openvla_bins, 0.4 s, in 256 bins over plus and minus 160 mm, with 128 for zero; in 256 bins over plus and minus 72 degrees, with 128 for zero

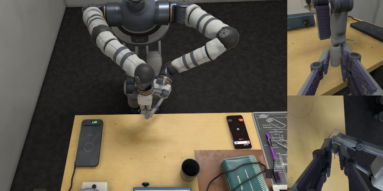R 13 57 971, 4 56 83, 12 -83 55, 12. L 21 72 1015, -46 85 -25, -87 -39 31, 19. Camera 936, -4 -55 -83

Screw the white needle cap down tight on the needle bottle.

128 128 128 129 139 145 20 128 128 128 128 128 128 30
